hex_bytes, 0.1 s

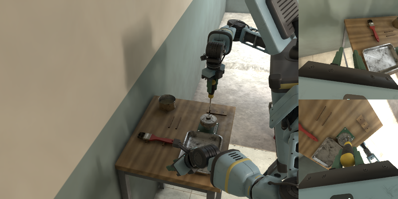R 255 818 1228, -1 100 0, 78 1 63, 29. L 35 874 798, -51 71 49, 69 -1 72, 31. Base. Camera 1053, -4 57 82, 100 7 0

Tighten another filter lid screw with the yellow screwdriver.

80080E8038017FC538FE0800800800800800800B75800800800
